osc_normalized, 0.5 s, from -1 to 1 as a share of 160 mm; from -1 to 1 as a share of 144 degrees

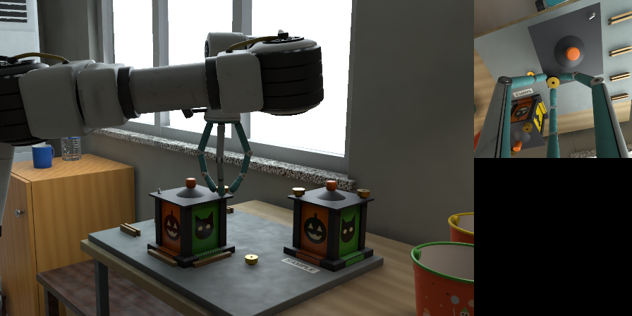R 476 -184 965, 0 0 -100, 76 65 0, 32, tips 0 -22 199, 19 11 199, -20 12 199. Base. Camera -244 -946 1224, 70 70 -18, 71 -71 1

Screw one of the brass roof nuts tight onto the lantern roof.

[-0.003, 0.002, 0.001, 0.001, 0.001, -0.149, 0.74, 0.000, 0.023, 0.000, -0.021, -0.009, 0.001, 0.031, -0.019, 0.000, 0.000, 0.000, 0.000]
